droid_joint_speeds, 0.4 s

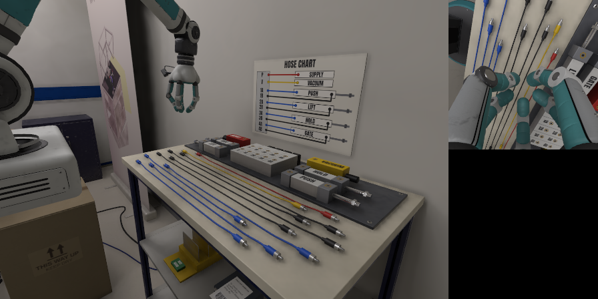R joints -22 23 95 5 66 53, 550 222 208, -9 5 -99, 83 -54 -10, 26, tips 0 -21 146, 20 -7 146, 12 17 146, -12 17 146, -21 -7 146. Torso joints 720. Base. Camera 130 -552 324, 59 75 -30, 79 -62 -1

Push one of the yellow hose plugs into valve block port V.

[-0.09, 0.33, -0.35, 0.18, -0.09, 1.14, 0.82, 0.000, -0.007, 0.005, 0.011, -0.006, 0.006, 0.006, 0.008, 0.008, -0.006, 0.008, 0.008, -0.009, -0.005, 0.006, 0.000, 0.000, 0.000, 0.000]
